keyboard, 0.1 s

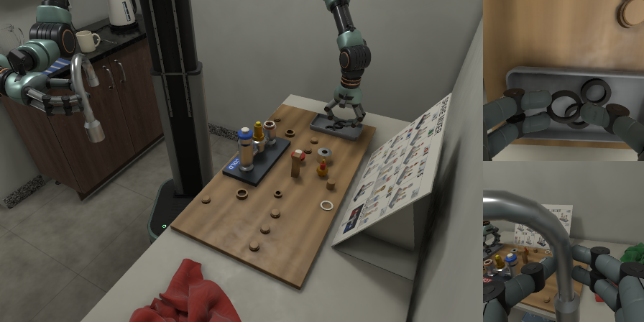R -352 349 640, 97 17 -18, -19 0 -98, 13, tips 0 -15 144, 12 15 145, -12 14 145. L 328 661 989, 0 100 0, -87 0 49, 25, tips 0 24 130, 12 -18 131, -12 -19 131. Base. Camera 717, -2 64 77, 100 3 0

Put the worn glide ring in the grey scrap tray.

R> x13 L> f4 x15
